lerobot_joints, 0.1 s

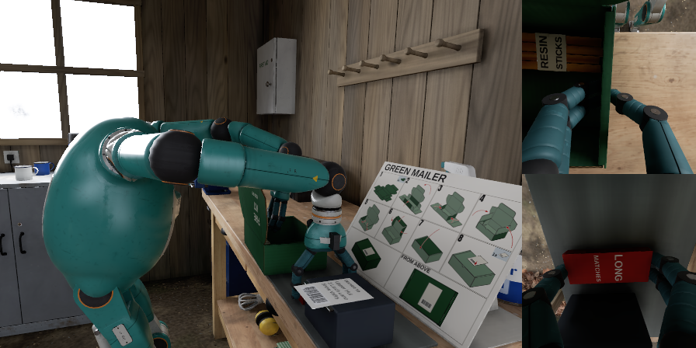R joints 47 94 -43 89 96 -80 9, 418 -533 26, 0 0 -100, 100 1 0, 105, tips 0 -63 146, 12 59 147, -12 59 147. L joints 118 -1 -102 43 133 -83 -34, 425 -168 49, -25 1 -97, 5 100 0, 4, tips 0 6 144, 12 -15 146, -12 -15 146. Torso joints 467. Base. Camera 92 -1129 375, 29 94 -16, 96 -29 1
{"right_j1.pos": 46.5, "right_j2.pos": 94.0, "right_j3.pos": -43.1, "right_j4.pos": 89.3, "right_j5.pos": 96.1, "right_j6.pos": -79.5, "right_j7.pos": 8.8, "right_grip.pos": 83, "right_thumb_x.pos": 0.0, "right_thumb_y.pos": -62.5, "right_thumb_z.pos": 145.9, "right_index_x.pos": 11.5, "right_index_y.pos": 59.4, "right_index_z.pos": 146.9, "right_middle_x.pos": -11.5, "right_middle_y.pos": 59.2, "right_middle_z.pos": 147.0, "left_j1.pos": 117.6, "left_j2.pos": -0.8, "left_j3.pos": -102.0, "left_j4.pos": 42.7, "left_j5.pos": 132.9, "left_j6.pos": -83.0, "left_j7.pos": -33.7, "left_grip.pos": 3, "left_thumb_x.pos": 0.0, "left_thumb_y.pos": 5.7, "left_thumb_z.pos": 143.9, "left_index_x.pos": 11.5, "left_index_y.pos": -14.9, "left_index_z.pos": 145.8, "left_middle_x.pos": -11.5, "left_middle_y.pos": -15.3, "left_middle_z.pos": 145.7, "t1.pos": 467.2, "forward.pos": 0.0, "left.pos": 0.0, "turn_left.pos": 0.0}

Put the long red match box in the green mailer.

{"right_j1.pos": 46.5, "right_j2.pos": 94.0, "right_j3.pos": -43.1, "right_j4.pos": 89.3, "right_j5.pos": 96.0, "right_j6.pos": -79.5, "right_j7.pos": 8.8, "right_grip.pos": 71, "right_thumb_x.pos": 0.0, "right_thumb_y.pos": -53.7, "right_thumb_z.pos": 147.5, "right_index_x.pos": 11.5, "right_index_y.pos": 51.5, "right_index_z.pos": 147.9, "right_middle_x.pos": -11.5, "right_middle_y.pos": 51.8, "right_middle_z.pos": 148.0, "left_j1.pos": 117.6, "left_j2.pos": 3.5, "left_j3.pos": -101.8, "left_j4.pos": 49.1, "left_j5.pos": 131.9, "left_j6.pos": -81.2, "left_j7.pos": -32.5, "left_grip.pos": 0, "left_thumb_x.pos": 0.0, "left_thumb_y.pos": -14.9, "left_thumb_z.pos": 131.2, "left_index_x.pos": 11.5, "left_index_y.pos": 2.7, "left_index_z.pos": 138.8, "left_middle_x.pos": -11.5, "left_middle_y.pos": 2.2, "left_middle_z.pos": 138.4, "t1.pos": 467.2, "forward.pos": 0.0, "left.pos": 0.0, "turn_left.pos": 0.0}
